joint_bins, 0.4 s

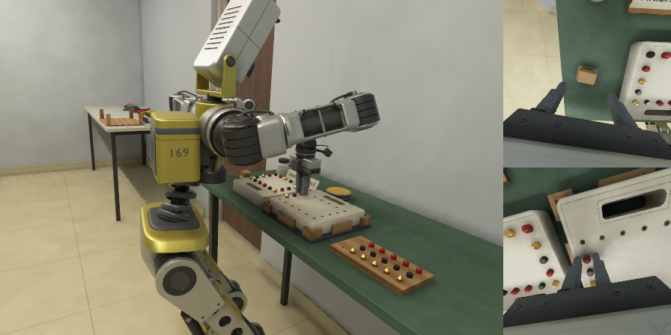R joints 104 4 -109 96 -77 71 -102, 367 52 62, 0 0 -100, 18 -98 0, 21. L joints 78 99 -75 119 93 -92 21, 303 436 109, 0 0 -100, 0 -100 0, 76. Torso joints 352. Base. Camera -187 -879 429, 35 90 -27, 93 -35 5

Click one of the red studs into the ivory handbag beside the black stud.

132 130 133 129 133 133 127 1 128 128 128 128 128 128 128 176 128 128 128 128
